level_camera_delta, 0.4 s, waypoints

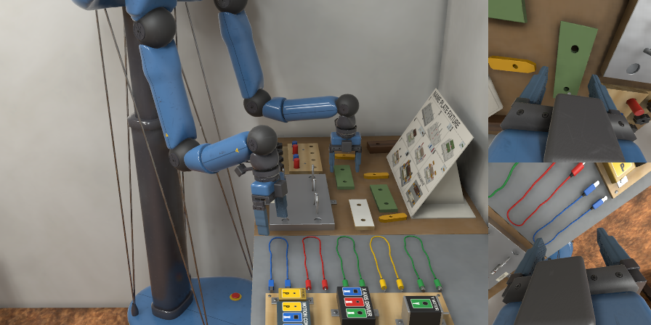R 47 826 1343, 10 99 -10, -49 -4 -87, 94. L 308 922 1832, 0 100 1, -100 0 6, 74. Base. Camera 964, -1 44 90, 100 3 0

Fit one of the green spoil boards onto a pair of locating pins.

R500500500 L500527500499499500500
